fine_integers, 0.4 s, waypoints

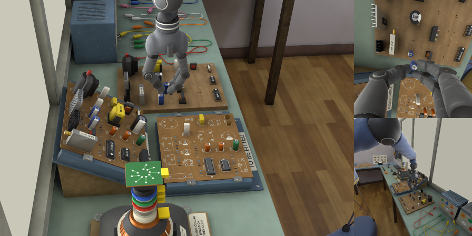R 800 -72 857, 0 0 -100, -93 -37 0, 6, tips 0 -16 177, 15 17 179, -15 9 177. Base. Camera 624 946 1591, 11 -76 -64, -99 -16 3
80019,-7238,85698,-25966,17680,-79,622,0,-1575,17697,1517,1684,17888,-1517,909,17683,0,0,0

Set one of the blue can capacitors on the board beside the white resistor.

76256,1347,87029,-19157,24910,-71,0,0,-1164,17514,1517,1181,17706,-1517,902,17660,4,1,-5
